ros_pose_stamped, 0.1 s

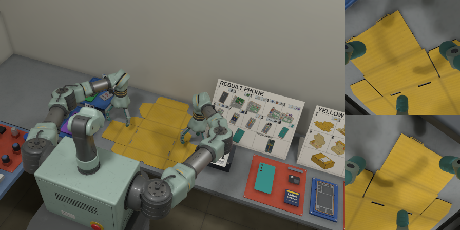R 603 -197 862, -10 0 -99, -99 -1 10, 99, tips 0 -58 147, 50 29 147, -50 29 147. L 596 198 863, -10 0 -99, 99 1 -10, 99, tips 0 58 146, 50 -29 147, -50 -29 147. Base. Camera -510 -423 2151, 68 21 -71, 35 -93 6
right_pose: {position: {x: 0.6030, y: -0.1970, z: 0.8619}, orientation: {x: 0.711, y: -0.701, z: -0.035, w: 0.037}}
right_gripper: {position: 0.0992}
right_thumb: {thumb_x: 0.0000, thumb_y: -0.0576, thumb_z: 0.1469}
right_index: {index_x: 0.0501, index_y: 0.0287, index_z: 0.1468}
right_middle: {middle_x: -0.0497, middle_y: 0.0288, middle_z: 0.1470}
left_pose: {position: {x: 0.5965, y: 0.1978, z: 0.8634}, orientation: {x: -0.702, y: -0.710, z: 0.037, w: 0.037}}
left_gripper: {position: 0.0991}
left_thumb: {thumb_x: 0.0000, thumb_y: 0.0576, thumb_z: 0.1465}
left_index: {index_x: 0.0496, index_y: -0.0289, index_z: 0.1470}
left_middle: {middle_x: -0.0499, middle_y: -0.0290, middle_z: 0.1470}
base: {forward: 0.0000, left: 0.0000, turn_left: 0.000}

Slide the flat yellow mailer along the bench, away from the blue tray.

right_pose: {position: {x: 0.5932, y: -0.1915, z: 0.8234}, orientation: {x: 0.712, y: -0.701, z: -0.036, w: 0.038}}
right_gripper: {position: 0.0994}
right_thumb: {thumb_x: 0.0000, thumb_y: -0.0578, thumb_z: 0.1469}
right_index: {index_x: 0.0505, index_y: 0.0288, index_z: 0.1467}
right_middle: {middle_x: -0.0500, middle_y: 0.0290, middle_z: 0.1470}
left_pose: {position: {x: 0.5858, y: 0.2026, z: 0.8249}, orientation: {x: -0.702, y: -0.710, z: 0.037, w: 0.038}}
left_gripper: {position: 0.0996}
left_thumb: {thumb_x: 0.0000, thumb_y: 0.0577, thumb_z: 0.1464}
left_index: {index_x: 0.0499, index_y: -0.0291, index_z: 0.1469}
left_middle: {middle_x: -0.0501, middle_y: -0.0293, middle_z: 0.1470}
